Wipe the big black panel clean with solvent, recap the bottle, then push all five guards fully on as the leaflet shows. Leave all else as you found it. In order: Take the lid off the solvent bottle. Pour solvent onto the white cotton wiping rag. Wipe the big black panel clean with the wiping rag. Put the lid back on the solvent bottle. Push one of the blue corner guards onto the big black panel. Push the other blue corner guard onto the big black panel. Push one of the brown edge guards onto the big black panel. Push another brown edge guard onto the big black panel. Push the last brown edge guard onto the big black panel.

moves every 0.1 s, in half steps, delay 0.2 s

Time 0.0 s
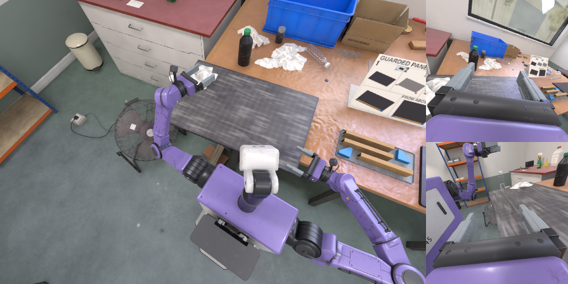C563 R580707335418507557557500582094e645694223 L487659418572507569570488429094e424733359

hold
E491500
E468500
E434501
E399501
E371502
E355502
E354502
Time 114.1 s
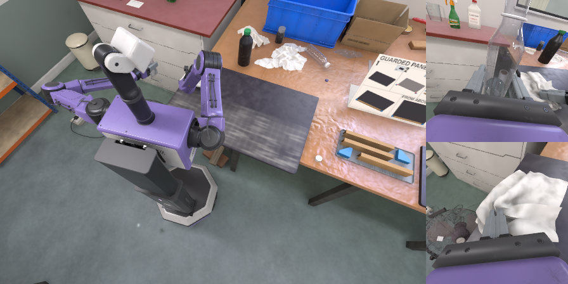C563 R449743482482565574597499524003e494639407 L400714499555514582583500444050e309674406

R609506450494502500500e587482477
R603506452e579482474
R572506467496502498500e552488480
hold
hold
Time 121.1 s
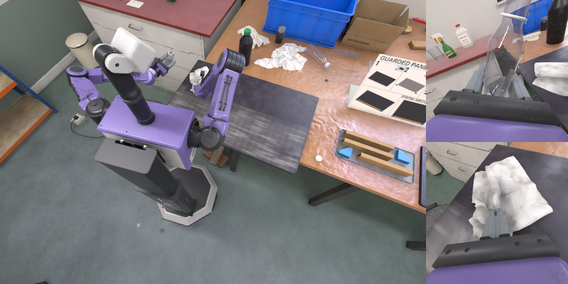C563 R471743472484566573598500521003e513635402 L423715506554511583574541447050e324675427

L402494470468496459500
L415496472470496465500
L436498480479496474500
L457498488487498482500
L479500495493498490500
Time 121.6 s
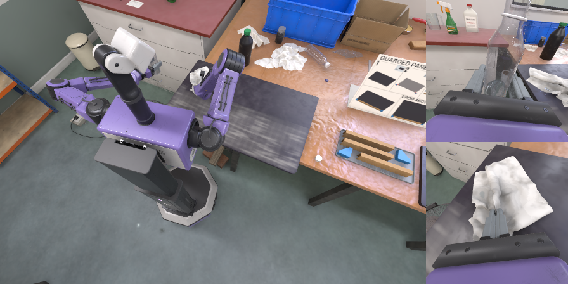C563 R471743471484566573598500521003e513635402 L403714500555514582583506444050e310675409

hold
hold
hold
hold
hold
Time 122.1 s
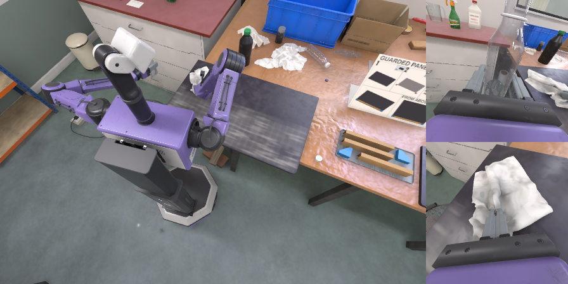C563 R471743472484566573598500521003e513635402 L400714499555514582583500445050e309675406

hold
L503500503
hold
hold
hold
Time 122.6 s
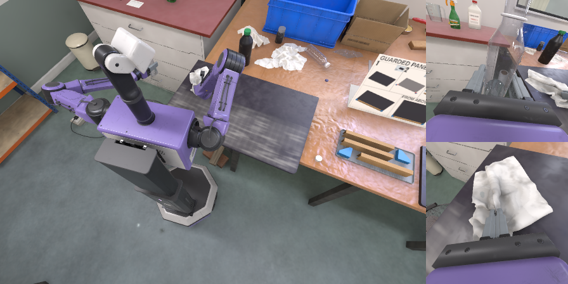C563 R471743471484566573598500521003e513635402 L400714499555514583583500445050e309675406

hold
hold
hold
hold
hold
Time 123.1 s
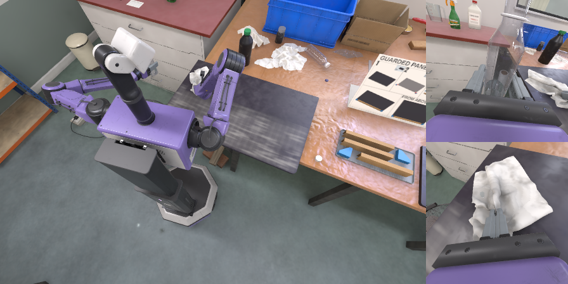C563 R471743472484566573598500521003e513635402 L400714499555514583583500445050e309675406

B498500500
B490500500
B476500500
L499496496 B461500501
B448500502
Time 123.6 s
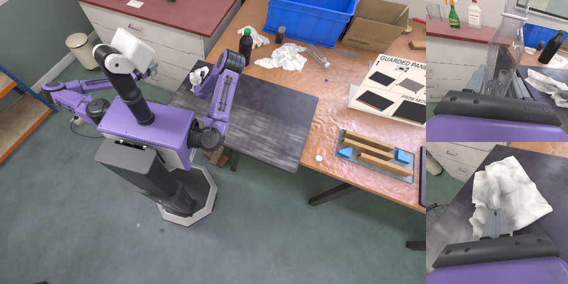C563 R471743469484566573598500521003e512635398 L400715497555514582583500444050e308675403

B440500502
B434500501
B433500501
B435500501
B442500501
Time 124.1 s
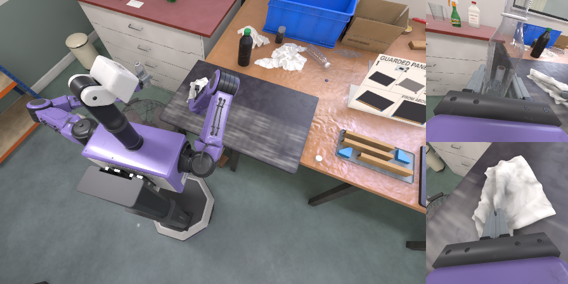C563 R462743440484566573598500521003e504635370 L391714468555514582583500444050e300675374

B451500500
B464500500
B479500500
hold
hold
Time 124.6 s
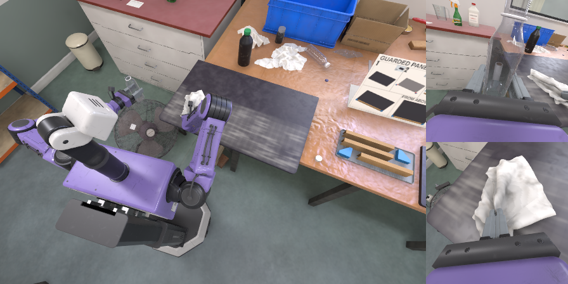C563 R456743418484566573598500521003e498635349 L385713446555513583583501445050e294675353

hold
hold
hold
R482504530500502500500 B500500500
R460508563503506500500
